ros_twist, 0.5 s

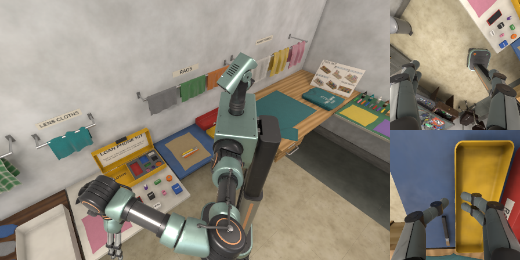R 119 -598 846, 1 -1 -100, 75 -66 2, 22, tips 0 -20 145, 12 19 146, -12 19 147. L 372 519 1396, 0 0 -100, 0 -100 0, 126, tips 0 75 145, 12 -74 147, -12 -74 147. Base. Camera 88 717 2072, 15 -71 -69, -98 -18 -3

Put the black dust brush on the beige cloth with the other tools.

right_twist: {linear: {x: -0.087, y: -0.079, z: -0.006}, angular: {x: -0.02, y: -0.02, z: 0.02}}
right_gripper: {position: 0.022}
right_thumb: {thumb_x: 0.000, thumb_y: 0.000, thumb_z: 0.000}
right_index: {index_x: 0.000, index_y: 0.000, index_z: 0.000}
right_middle: {middle_x: 0.000, middle_y: 0.000, middle_z: 0.000}
left_twist: {linear: {x: 0.000, y: 0.000, z: 0.000}, angular: {x: 0.00, y: 0.00, z: 0.00}}
left_gripper: {position: 0.126}
left_thumb: {thumb_x: 0.000, thumb_y: 0.000, thumb_z: 0.000}
left_index: {index_x: 0.000, index_y: 0.000, index_z: 0.000}
left_middle: {middle_x: 0.000, middle_y: 0.000, middle_z: 0.000}
cmd_vel: {linear: {x: 0.000, y: 0.000}, angular: {z: 0.000}}
